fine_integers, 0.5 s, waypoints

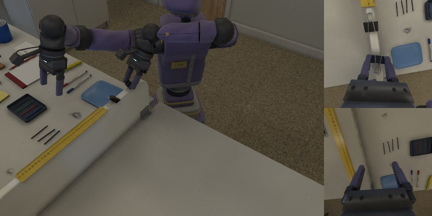R 344 -465 263, 23 -25 -94, -74 -67 0, 66. L 282 -232 194, 28 -47 -84, -86 -51 0, 31. Camera 1022 -233 819, -69 10 -72, 15 99 0
34386,-46491,26276,27055,-12037,4783,6597,28213,-23247,19355,24062,-13759,7125,3139

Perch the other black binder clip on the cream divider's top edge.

34385,-46485,26282,27054,-12036,4787,6597,28333,-23261,19282,24007,-13715,7134,5339
